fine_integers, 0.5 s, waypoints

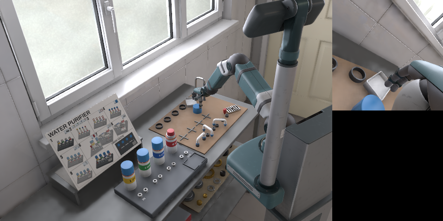R 773 -115 81, 20 -4 -98, 96 -17 20, 70, tips 15 5 124, 21 89 126, 4 90 125. Base. Camera -571 822 1166, 72 -39 -57, -51 -86 -6
77295,-11466,8093,22855,19080,1952,6966,1466,463,12418,2127,8885,12571,398,8974,12532,0,0,0

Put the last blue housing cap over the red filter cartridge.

77337,-11380,4209,22837,19125,1998,7013,1484,458,12415,2121,8865,12572,394,8972,12528,0,0,0
